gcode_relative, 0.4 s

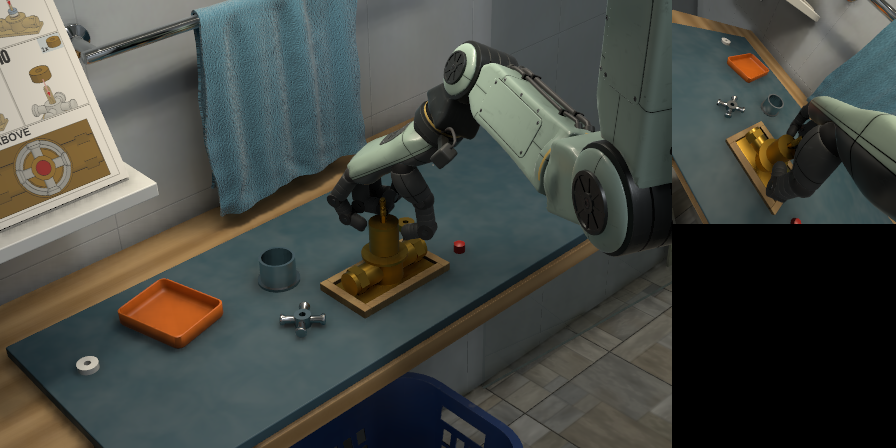R 446 -203 87, -1 0 -100, 100 9 -1, 30, tips 22 22 128, 22 90 130, 8 52 89, -13 49 79. Camera -98 792 814, 45 -72 -53, -87 -50 -6

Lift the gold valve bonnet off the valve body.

G91 G1 X-1.4 Y-0.3 Z0.2 A-0.1 B-0.1 C-23.2 S30.1
